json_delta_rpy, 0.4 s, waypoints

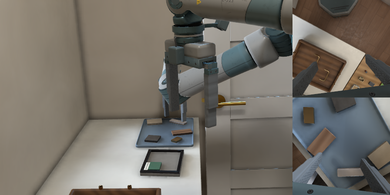R 139 -815 64, 0 1 -100, 19 -98 -1, 103. L 601 -43 398, 0 0 -100, 0 100 0, 128. Base. Camera 1104 654 706, -46 -84 -29, -86 50 -7

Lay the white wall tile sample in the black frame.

{"right": {"position": {"x": -44.5, "y": -48.0, "z": -12.9}, "rotation": {"roll": -0.6, "pitch": 0.1, "yaw": 10.3}}, "left": {"position": {"x": 0.0, "y": 0.1, "z": 0.1}}}
